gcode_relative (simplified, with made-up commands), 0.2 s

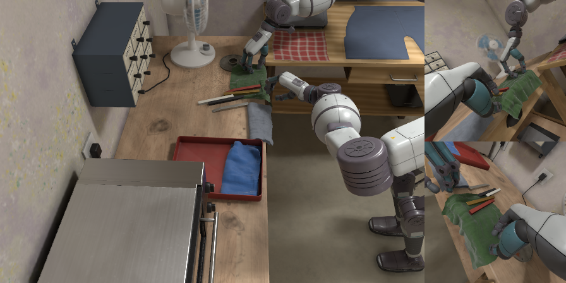R 767 -365 841, 0 0 -100, 82 57 -1, 24, tips 21 36 153, 30 80 155, 6 81 154. L 685 -172 861, 50 -34 -80, -67 44 -60, 22, tips 22 -37 153, 30 -79 155, 6 -79 155. Base. Camera 791 1004 1855, 9 -67 -74, -100 -9 -4

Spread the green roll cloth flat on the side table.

T1 G91 G1 X0.0 Y0.0 Z0.0 A0.0 B0.0 C0.0 S24.6
T2 G91 G1 X2.9 Y5.3 Z16.1 A1.3 B1.9 C2.1 S22.6
